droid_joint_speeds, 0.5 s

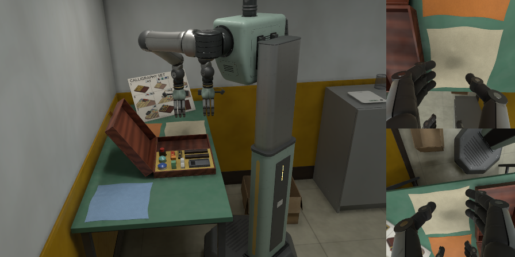R joints 82 20 -111 112 -71 -16 43, 390 -60 140, 0 0 -100, -74 67 0, 59, tips 0 -39 145, 23 37 147, 0 38 147, -23 37 147. L joints 91 14 -121 91 -60 0 -54, 500 62 137, -1 0 -100, 74 -67 -1, 60, tips 0 40 145, 23 -38 146, 0 -38 147, -23 -37 146. Torso joints 890. Base. Camera -887 1168 858, 69 -59 -42, -67 -74 -4

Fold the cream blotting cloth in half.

[0.00, 0.00, 0.00, 0.01, 0.00, 0.00, 0.01, 0.52, 0.000, 0.000, 0.000, 0.000, 0.000, 0.000, 0.000, 0.000, 0.000, 0.000, 0.000, 0.000, 0.00, 0.00, 0.00, 0.01, 0.00, 0.00, 0.01, 0.52, 0.000, 0.000, 0.000, 0.000, 0.000, 0.000, 0.000, 0.000, 0.000, 0.000, 0.000, 0.000, 0.000, 0.132, -0.016, 0.122]
